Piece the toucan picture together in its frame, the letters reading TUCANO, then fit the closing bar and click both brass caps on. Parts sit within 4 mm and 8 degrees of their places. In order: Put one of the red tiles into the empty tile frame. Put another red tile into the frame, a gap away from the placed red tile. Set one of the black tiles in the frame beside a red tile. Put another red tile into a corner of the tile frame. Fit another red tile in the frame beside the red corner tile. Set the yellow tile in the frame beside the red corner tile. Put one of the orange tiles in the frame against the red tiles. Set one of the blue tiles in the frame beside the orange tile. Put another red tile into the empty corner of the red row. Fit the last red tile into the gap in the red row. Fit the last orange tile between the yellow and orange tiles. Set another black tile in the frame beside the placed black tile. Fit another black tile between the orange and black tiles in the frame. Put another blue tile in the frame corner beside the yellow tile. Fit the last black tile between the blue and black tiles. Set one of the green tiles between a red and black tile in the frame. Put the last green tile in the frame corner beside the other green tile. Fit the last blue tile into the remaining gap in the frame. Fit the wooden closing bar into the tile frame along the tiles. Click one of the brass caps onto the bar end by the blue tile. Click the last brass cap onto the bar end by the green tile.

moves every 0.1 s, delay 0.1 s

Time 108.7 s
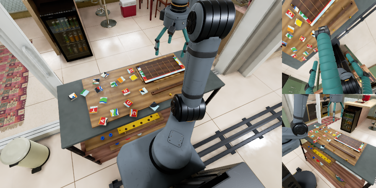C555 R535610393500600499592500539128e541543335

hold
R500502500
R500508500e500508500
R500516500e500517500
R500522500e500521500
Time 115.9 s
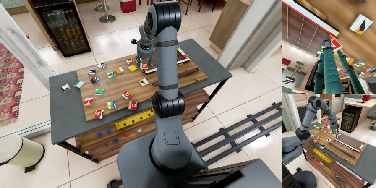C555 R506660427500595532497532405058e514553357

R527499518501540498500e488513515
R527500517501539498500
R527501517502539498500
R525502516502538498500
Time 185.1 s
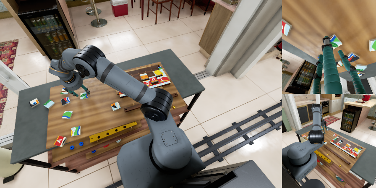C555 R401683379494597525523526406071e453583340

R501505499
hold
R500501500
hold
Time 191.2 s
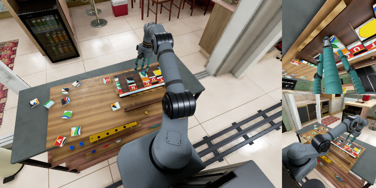C555 R498680422480595478593525526067e523591383

hold
hold
R499497502
R497492505
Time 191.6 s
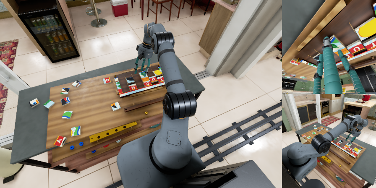C555 R498679422480595477593525526066e523592383

R494488505500503500500
R489486501501507500505
R479485497502514500500
R469488495502521500500
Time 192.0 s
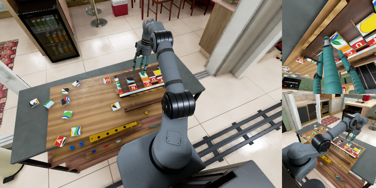C555 R492673423478596481596525516071e521587381

R459493494503528500500
R452498494504533500500
R450499493504535500500
R449499492504536500500
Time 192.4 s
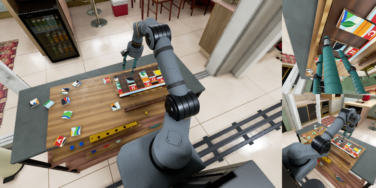C555 R473672420474597498593524471071e513576372

R449500492504536500500
R449501492503536499500e463494481
R450503492503535498500
R452506493503534498500
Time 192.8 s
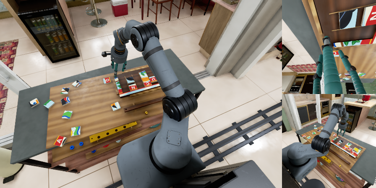C555 R450672417480597516565525429071e497573364

R458509493502531498500
R466509494502526498500
R477507496501518498500
R487504498501511499500
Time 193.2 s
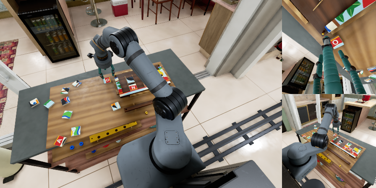C555 R435676414491597523535525410071e480577360

R496502500
R499501500
hold
hold
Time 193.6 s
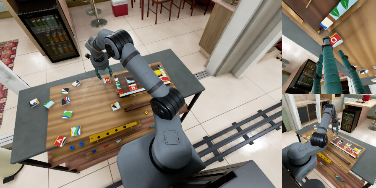C555 R434677414492597525531526408071e478578360

R500506500
R500512501
R499517501500499501500
R499518501500499501485
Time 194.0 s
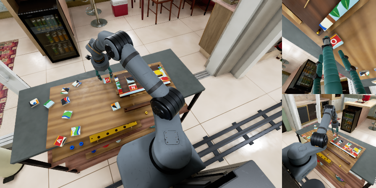C555 R434681414492597524531526409071e477580361

R500513500
R499505500
hold
hold
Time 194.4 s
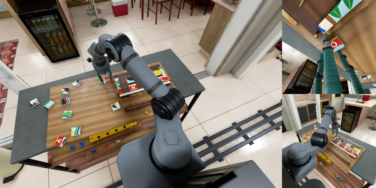C555 R434685414492597524532526409059e477582362

hold
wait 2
R500497500501500500492
R500492500501499500500
R501484499500495500500
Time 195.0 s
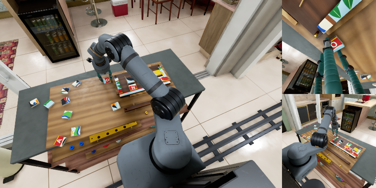C555 R433684414492596525532527409059e477581361

R503479498500489500500
R504477496500479500500
R506478494500471500500
R507484492500465500500
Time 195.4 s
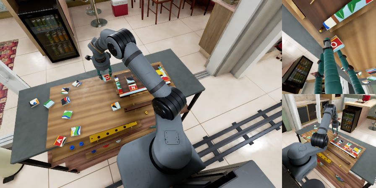C555 R435675413486596523553527420058e484574359

R507492491500462500500
R508497491500460500500
R509500491499459500500
R510501490499459501500e517510511
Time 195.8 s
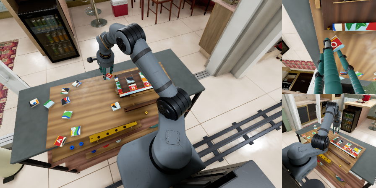C555 R438671409475596512589527462058e492573362

R511501490500459501500
R512500490500458501500
R512500490499458500500
R512501490499459500500
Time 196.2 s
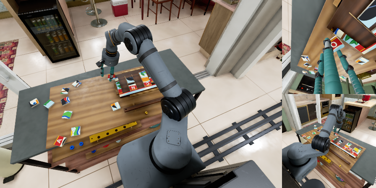C555 R443671404472596494593529522058e496577366

R513501491500459500500
R514500491500458500500
R515500491499459500500
R515501491499459499500
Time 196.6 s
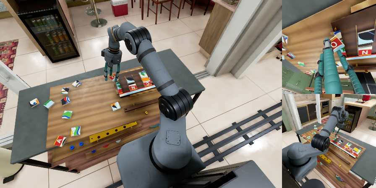C555 R449671400480595478562530572058e494581371

R515501493499459499500
R515501493499459499500
R515500494500458499500
R516500495500458499500
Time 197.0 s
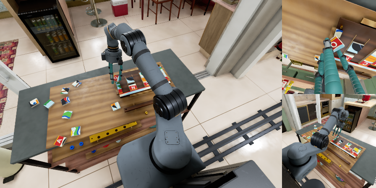C555 R456671397497595469508531595058e488585372

R516500495499459499500
R515500496499459498500
R514500497500458498500
R514500497500458499500e494492488
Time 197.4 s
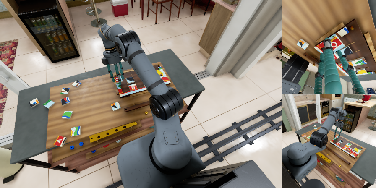C555 R462671395517595472451532581058e483583369

R515500497500459499500e498489486
R515499498499459499500e499486485
R513500499499459498500e501486483
R511501499500460498500e505486481
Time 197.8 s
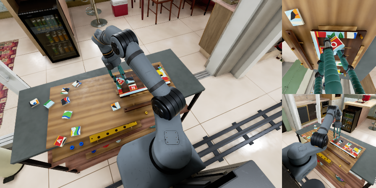C555 R469672394531594488413533535058e483578362

R510502498500462499500
R509503499500466499500
R507503499500472499500
R504502499500481499500
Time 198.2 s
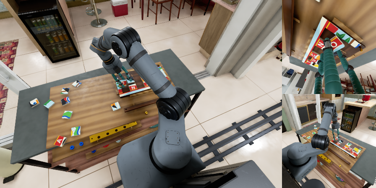C555 R473673394535594507408535484058e486572355

R502501500500489500500
R501501500
hold
R500500500500500500500
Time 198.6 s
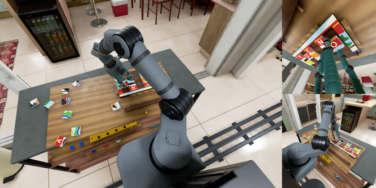C555 R474673393533593512411535470058e487571354

hold
hold
R501503500
R503507500499501500500
R503512500
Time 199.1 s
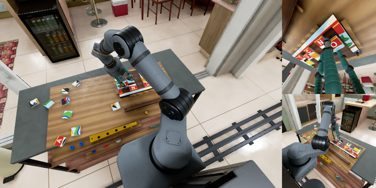C555 R475675393534593511411536470058e487572354

R501514501
R500512500
R500508500
R499505499
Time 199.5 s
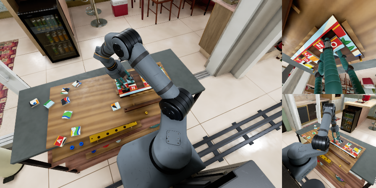C555 R475680394534593511411536470058e486575355

R498502499
R499502500498500505500
R501504501497500510510
R502503501498500508508
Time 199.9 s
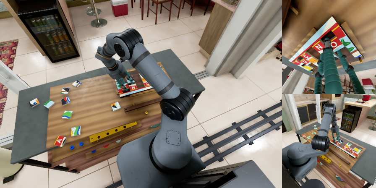C555 R475682394527596509409528470058e490574356

hold
hold
hold
hold
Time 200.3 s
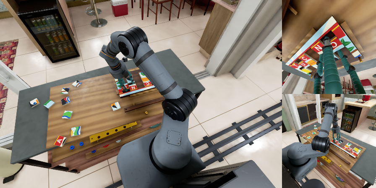C555 R475682394525597508408526469066e491573356

hold
hold
hold
R500495500
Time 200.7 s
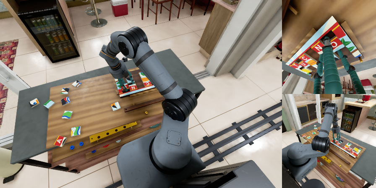C555 R475682394525597508408526470066e491573356

R499490499
R496485495500503500500
R492483489500506499505
R483484479500512499500
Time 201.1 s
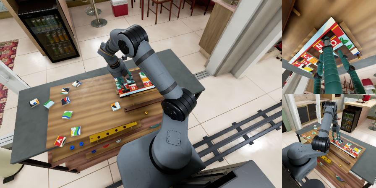C555 R473676391525597507407526474066e491570354

R474487470500518499500
R467491462500523498500
R463496457499526498500e474508488
R461500455499528498500
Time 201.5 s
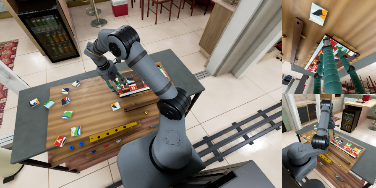C555 R460672375528596498404528506070e481570349

R460501454499528498500
R459500454499528499500
R459500454498528499500
R459500455498529499500
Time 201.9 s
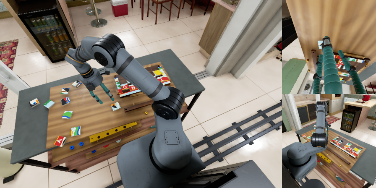C555 R442671355528595485416531545071e469574343

R459500456498528499500
R458500456498528500500
R458500455498528500500
R458500455498528500500e485511486
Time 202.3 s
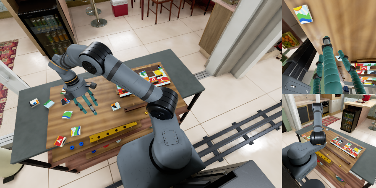C555 R423671335520594472444534575071e459577337

R458500456498528500500
R457500457498529500500
R457500457498529501500
R458501458498528501500
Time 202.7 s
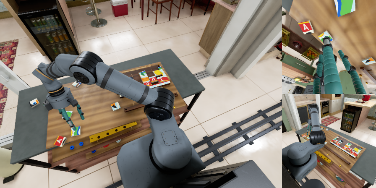C555 R405672315508593464482537591071e453581330

R459502460498527501500
R463503465498524502500
R469504471499520502500
R480502481499514502500
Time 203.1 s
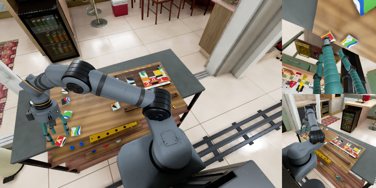C555 R389673299494592462515539591071e448583322

R488501490500508502500
R495501497500504501500
hold
hold
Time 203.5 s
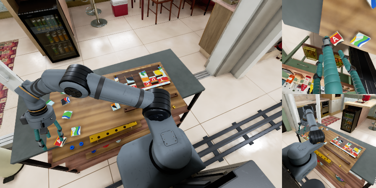C555 R386673296491592462522539589071e448584320

hold
R500500500
hold
R501503500
R503507501
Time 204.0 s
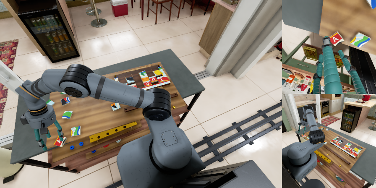C555 R386674296490592462522539589071e448584320

R504514501
R503521501
R501521501e499514501
R500517500e498514501
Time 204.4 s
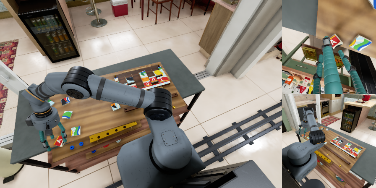C555 R387681297491592462522539589071e447587321

R500509500
R500503500
hold
hold
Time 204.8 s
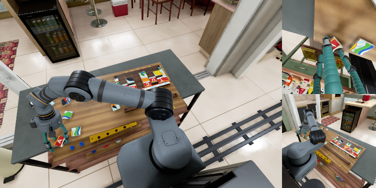C555 R387685296490592462522539589071e447591321

R500500500500500500485
hold
hold
hold
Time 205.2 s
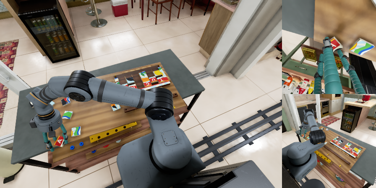C555 R387685297490592462522539589060e447591321

hold
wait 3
R500496500500500500492
R501492501500499500500
R506485506500496500500
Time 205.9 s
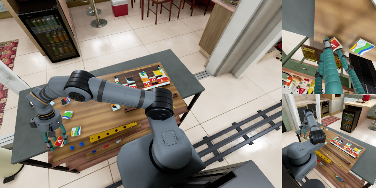C555 R387684296490592462522539589059e448590321

R513480512500493500500
R524477521500488500500
R534479530499482499500
R541486537499478499500
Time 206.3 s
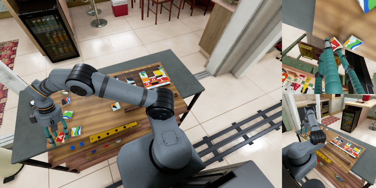C555 R395675303495592461508539592058e453583326

R545494541499476499500
R547498542499474498500
R548499543499474498500
R548500543499474498500
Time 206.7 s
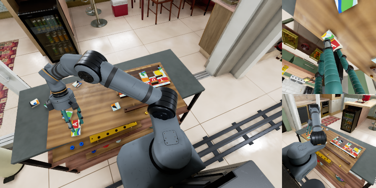C555 R414672321510591460475541588058e459580336

R548500544499474498500e512500519
R547501544499474498500
R547501544500474498500
R547500544500474498500
